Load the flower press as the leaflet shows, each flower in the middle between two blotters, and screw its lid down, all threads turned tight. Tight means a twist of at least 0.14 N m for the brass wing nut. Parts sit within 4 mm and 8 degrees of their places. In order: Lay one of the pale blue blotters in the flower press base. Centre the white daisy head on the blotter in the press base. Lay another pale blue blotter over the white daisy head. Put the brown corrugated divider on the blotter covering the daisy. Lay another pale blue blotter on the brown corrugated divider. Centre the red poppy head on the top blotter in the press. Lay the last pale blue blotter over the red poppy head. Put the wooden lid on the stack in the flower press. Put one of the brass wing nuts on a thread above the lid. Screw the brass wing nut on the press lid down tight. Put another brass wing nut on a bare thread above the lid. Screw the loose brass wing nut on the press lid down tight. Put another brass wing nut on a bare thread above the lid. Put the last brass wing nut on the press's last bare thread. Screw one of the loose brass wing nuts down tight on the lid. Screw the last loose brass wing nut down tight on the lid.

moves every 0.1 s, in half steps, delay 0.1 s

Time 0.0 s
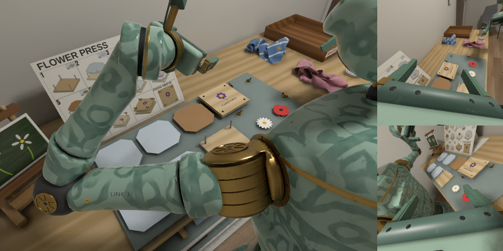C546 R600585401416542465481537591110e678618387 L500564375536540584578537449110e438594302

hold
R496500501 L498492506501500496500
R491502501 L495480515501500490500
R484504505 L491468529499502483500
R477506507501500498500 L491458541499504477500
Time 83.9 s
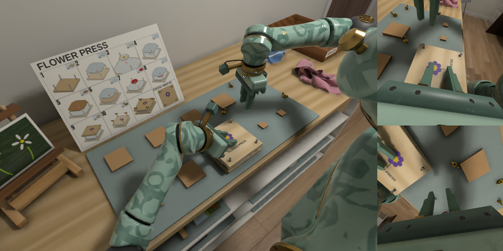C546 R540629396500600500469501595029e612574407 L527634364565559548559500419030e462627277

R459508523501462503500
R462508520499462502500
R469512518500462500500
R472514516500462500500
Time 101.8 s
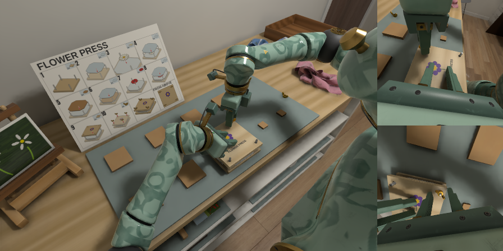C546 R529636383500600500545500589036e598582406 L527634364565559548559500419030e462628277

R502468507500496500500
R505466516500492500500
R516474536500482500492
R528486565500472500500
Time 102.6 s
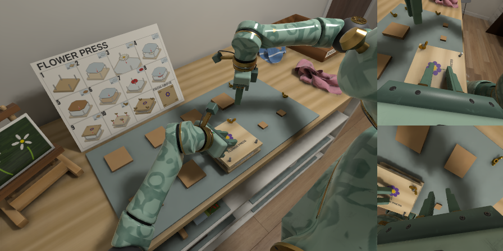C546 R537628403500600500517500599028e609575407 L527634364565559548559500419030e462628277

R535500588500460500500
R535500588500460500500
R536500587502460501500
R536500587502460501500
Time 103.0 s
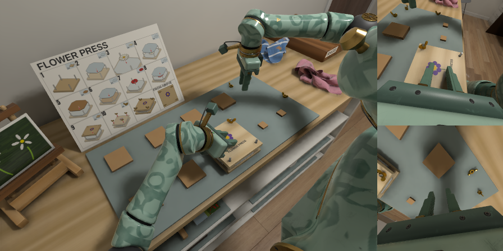C546 R545629422500600499487501599028e616574407 L527634364565559548559500419030e462628277

R535500588502460501500
R535500588500460500500
R533502583500460500500
R530506578502462501500
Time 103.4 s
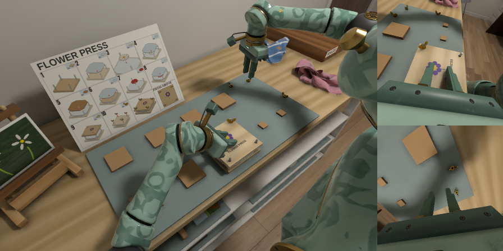C546 R553629441500600499459501591028e617573407 L527634364565559548559500419030e462628277

R524518564502470501500
R516536545502480501500
R509544526503490499500
R503540509
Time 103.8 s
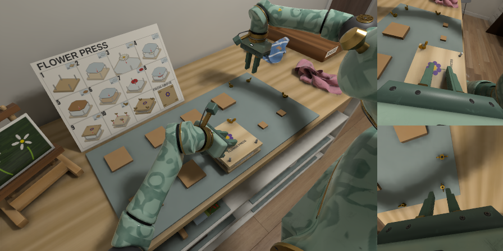C546 R557634453500600499442500582028e614574407 L527634364565559548559500419030e462628277

R499526502
hold
R500502500
hold
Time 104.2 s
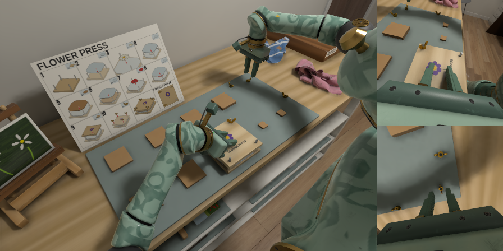C546 R557638453500600500442500581028e614577407 L527634364565559548559500419030e462628277

hold
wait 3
R501520503500496500500
R504538508500492500500
R502544507
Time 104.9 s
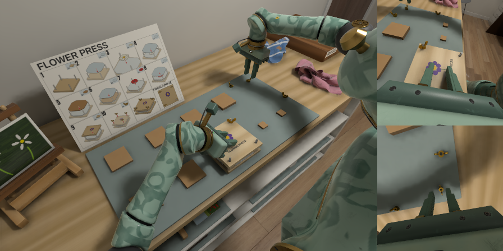C546 R558641454500600500440500580028e614578407 L527634363565559548559500419030e462628277

R501536503
R500520500
R500508500
hold
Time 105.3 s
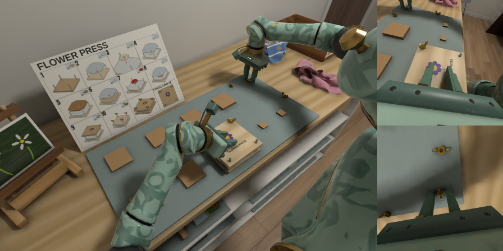C546 R558647454500600500439500579028e613582408 L527634364565559548559500419030e462628277

hold
R500500500500500500472
hold
hold
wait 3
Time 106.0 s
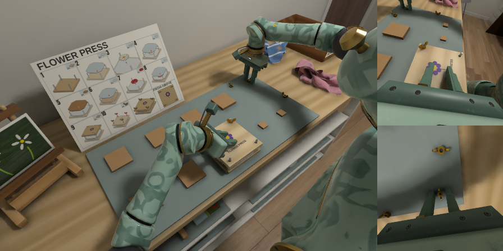C546 R558647454500600500439500579013e613582408 L527634364565559548559500419030e462628277

hold
hold
R500496500
R500482500
R500464500500502500500
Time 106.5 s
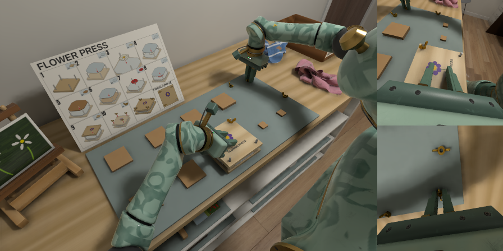C546 R558647454500600500439500579013e613582408 L527634364565559548559500419030e462628277

R500440494500512500500
R497424482498524499500
R495430455498532499500
R491448426498536499500
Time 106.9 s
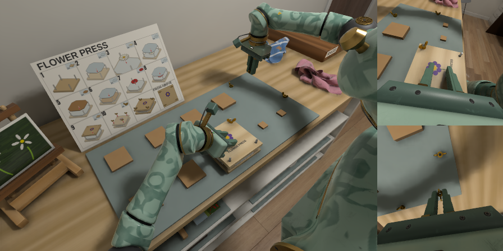C546 R558633452500600500449500586013e615576407 L527634364565559548559500419030e462628277

R490470405500534500500
R488486391498532499500
R487496385498532499500
R487500385498532499500
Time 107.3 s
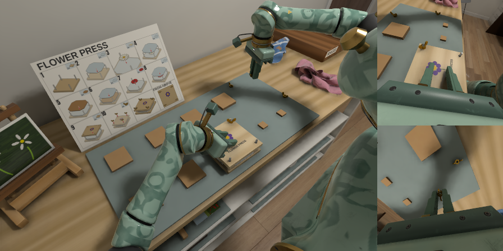C546 R555628431500600501472499596013e624572406 L527634364565559548559500419030e462628277

R487502385498532499500
R488502383498532499500
R488502383498532499500
R488502383498532499500
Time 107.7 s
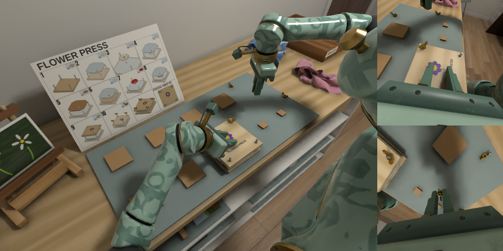C546 R553627407500600501495499600013e626573406 L527634364565559548559500419030e462628277

R486502385496532499500
R486502385498532499500
R486504383498530499500
R487504385497526501500e437522501
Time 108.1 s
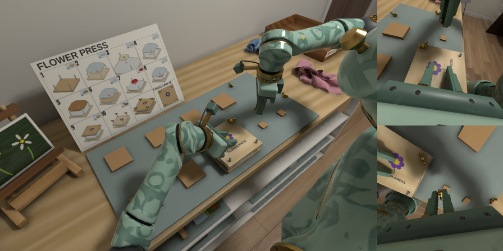C546 R550628382500600501519499598013e620575407 L527634364565559548559500419030e462628277

R488506396497524501500
R489510413498524499500
R492510443498520499500
R496510472498512499500
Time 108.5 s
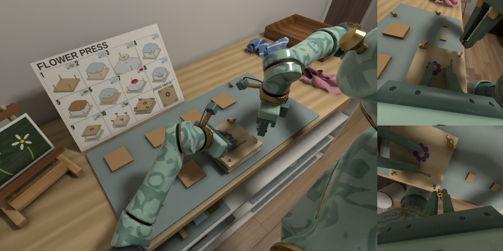C546 R548629362500600501536499593013e607579407 L527634364565559548559500419030e462628277

R497506491
R499502497
hold
hold
hold
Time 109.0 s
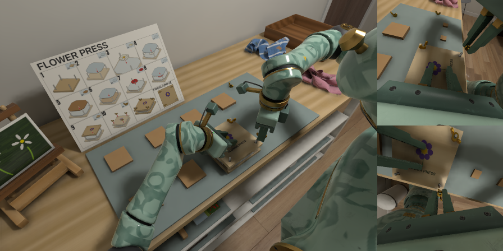C546 R548630360500600500539500592013e604580407 L527634364565559548559500419030e462628277

hold
R500500500500502500500
hold
hold
R493504502
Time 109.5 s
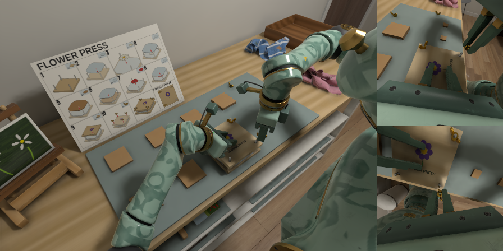C546 R548630360500600500540500592013e604580407 L527634364565559548559500419030e462628277

R488508505
R490508505
R494508505
R497508503
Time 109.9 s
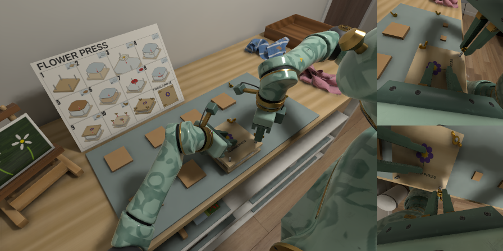C546 R546631360500600500540500592013e603581406 L527634364565559548559500419030e462628277

R497508501
R498508499
R500508500
R500508500
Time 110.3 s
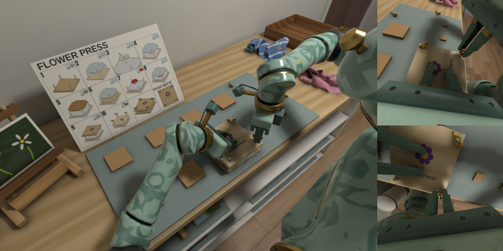C546 R546633361500600500540500592013e602582406 L527634364565559548559500419030e462628277

R500508500
R500506500
hold
hold
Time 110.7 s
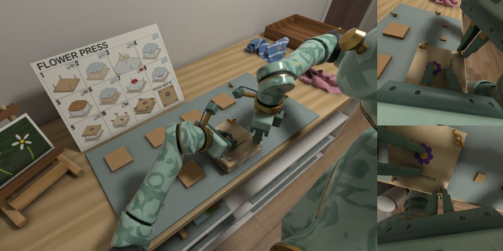C546 R546635361500600500540500592013e602583406 L527634364565559548559500419030e462628277

hold
R499502502
R499506502
R500508500
R500508500500500500524
hold
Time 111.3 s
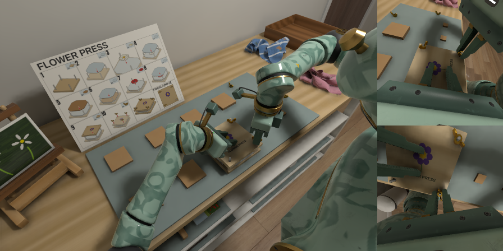C546 R546636361500600500540500592013e603584406 L527634364565559548559500419030e462628277

hold
hold
R497498501
R486492512
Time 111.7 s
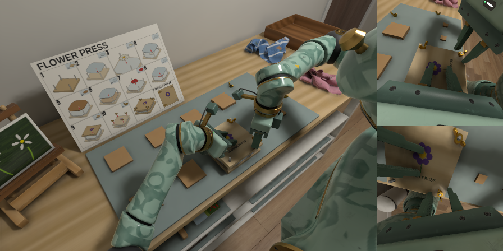C546 R546636361500600500540500592037e603584406 L527634364565559548559500419030e462628277

R477484526500502500500
R482488536
R496496539500502500500
R512500535
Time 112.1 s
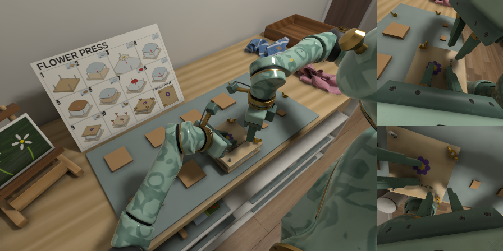C546 R542634366500600500541500591037e603582406 L527634363565559548559500419030e462628277

R523500528
R532500512
R537500495
R538500485
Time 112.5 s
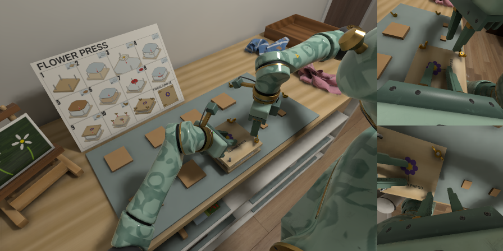C546 R547634371500600500541500591037e610582407 L527634364565559548559500419030e462628277

R538500480
R523500472
R502502465
R486502464
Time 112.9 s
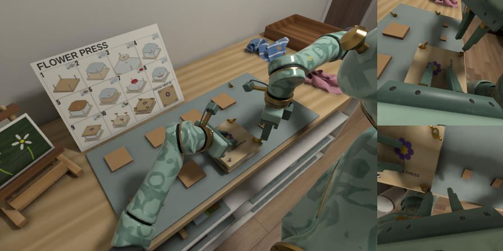C546 R553634366500600500542500591036e614582408 L527634364565559548559500419030e462628277

R478500470
R468500488
R463500505
R459500517
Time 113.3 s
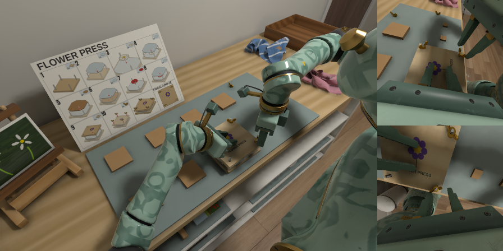C546 R548634361501600500541500591036e606583407 L527634364565559548559500419030e462628277

R462500522
R478500529
R498500535
R514500536
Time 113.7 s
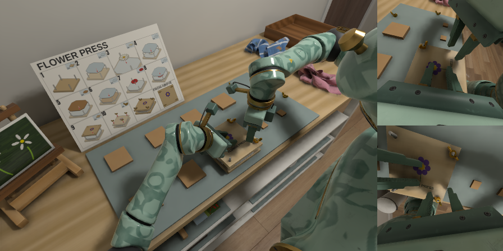C546 R542634366500600500541500591037e602582406 L527634363565559548559500419030e462628277

R525500529
R532500512
R537500495
R538500485
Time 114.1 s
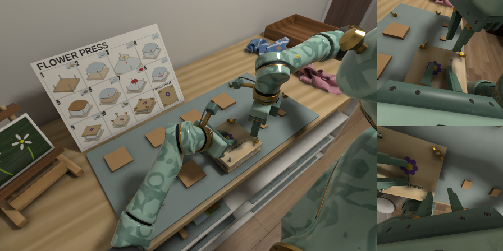C546 R547634371500600500541500591037e610582407 L527634364565559548559500419030e462628277

R538500480
R522500471
R504500466
R488500465
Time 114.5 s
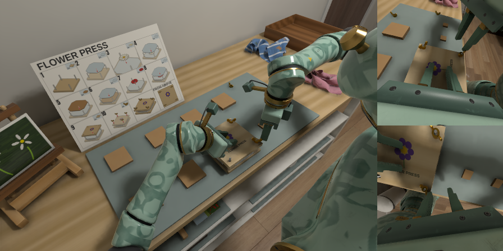C546 R553634366500600500542500591036e613582408 L527634364565559548559500419030e462628277

R478500470
R466500487
R463500503
R476500509
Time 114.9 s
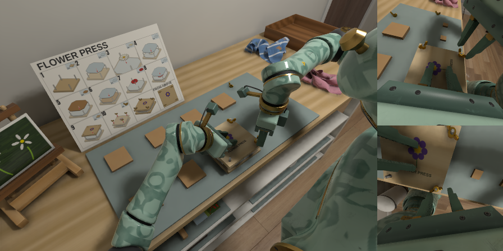C546 R548634361500600500541500591036e605583407 L527634364565559548559500419030e462628277

R490500505
hold
hold
R487500509
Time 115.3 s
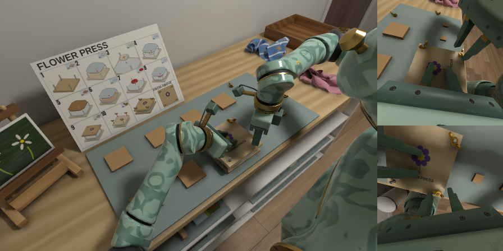C546 R546634362500600500541500591037e603582407 L527634364565559548559500419030e462628277

R474500517
R478500529
R496500534
R514500536
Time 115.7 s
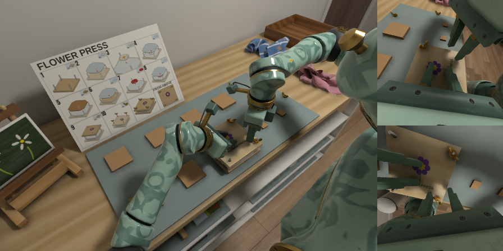C546 R542634366500600500541500591037e602582406 L527634363565559548559500419030e462628277

R524500530
R532500512
R537500495
R538500485
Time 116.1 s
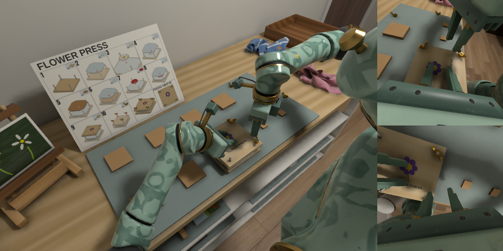C546 R547635371500600500541500591037e610582407 L527634364565559548559500419030e462628277

R536500480
R522500471
R502500465
R486502464
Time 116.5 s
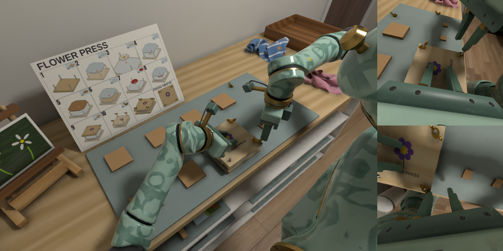C546 R553634366500600500542500591036e614582408 L527634364565559548559500419030e462628277

R478500470
R468500488
R463500505
R461500517
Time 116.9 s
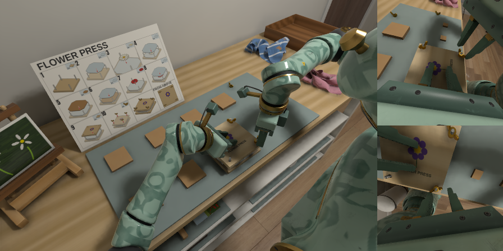C546 R548635361500600500541500591036e605582407 L527634364565559548559500419030e462628277

R464500522
R481500528
R498500535
R512500535
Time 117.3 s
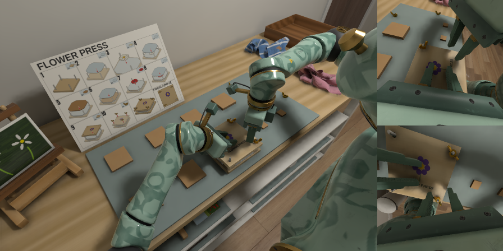C546 R542635366501600500541500591037e603582406 L527634363565559548559500419030e462628277

R522500530
R532500512
R537500495
R538500485500500500500
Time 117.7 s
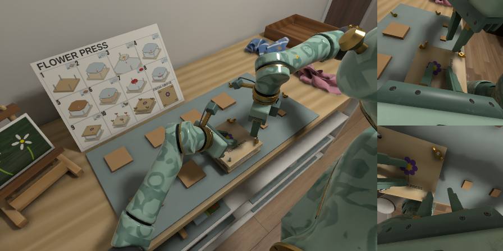C546 R547635371500600500541500591037e610582407 L527634364565559548559500419030e462628277

R538500480
R522500471
R502500465
R488500465
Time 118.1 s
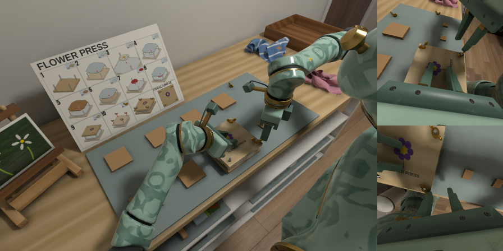C546 R553635366499600500542500591036e614582408 L527634364565559548559500419030e462628277

R478500470
R468500488
R465502504500498500497
R475502505500486500500
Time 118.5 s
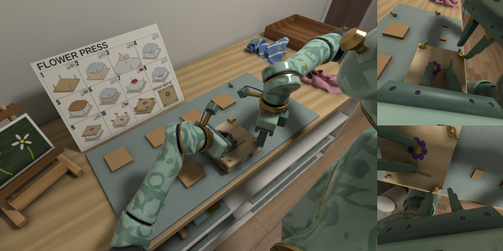C546 R548635361500600500541500591035e606583407 L527634364565559548559500419030e462628277

R487504500500474500497
R495504496499468502500
R497504495499470502497
R499504497500480500500
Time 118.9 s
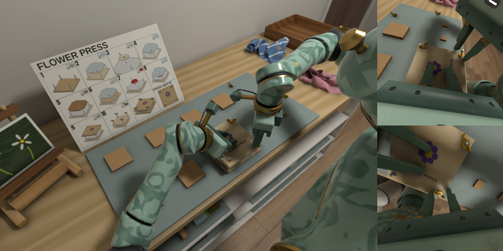C546 R546636361500600500524500597027e603582407 L527634364565559548559500419030e462628277

R498502499500492500497
hold
R500500500500502500497
hold
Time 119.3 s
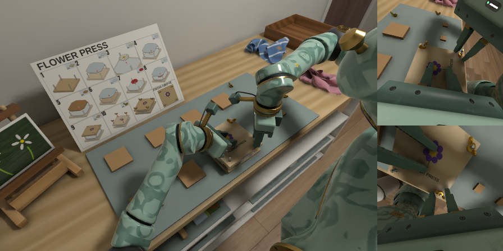C546 R545636361500600500518500598021e602581406 L527634364565559548559500419030e462628277

R500500500500500500497
hold
R500500500500500500497
hold
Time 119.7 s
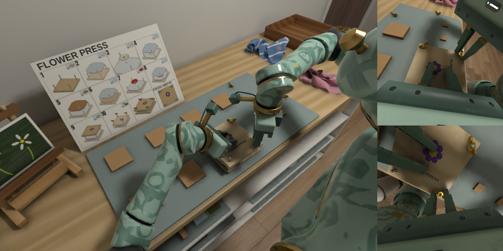C546 R545636361500600500518500598015e602581406 L527634364565559548559500419030e462628277

R500500500500508500497
R500500500500544500500
R500500500500584500497
R500500500500606500500
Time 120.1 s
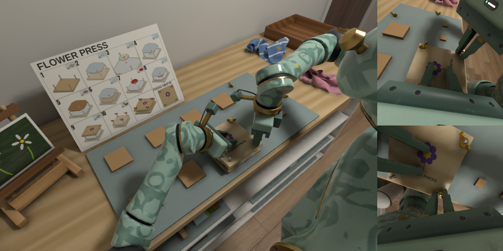C546 R545636361500600500539500592013e602582406 L527634364565559548559500419030e462628277

R500500500500604500500
R500500500498566499496
R498500499498526499508
hold
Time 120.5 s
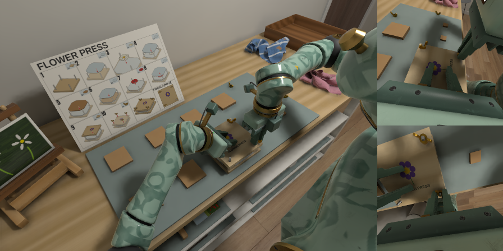C546 R545636361500600500582500557013e602587406 L527634364565559548559500419030e462628277

hold
R500500500499502502508
hold
R500500500500502500500
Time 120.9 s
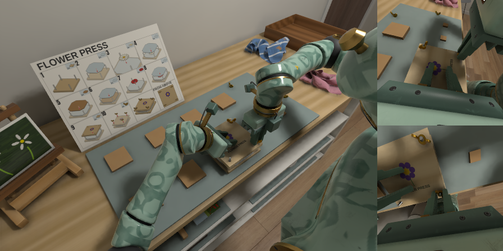C546 R545636361500600500583500555015e602587406 L527634364565559548559500419030e462628277

hold
hold
R500500500500502500521
hold
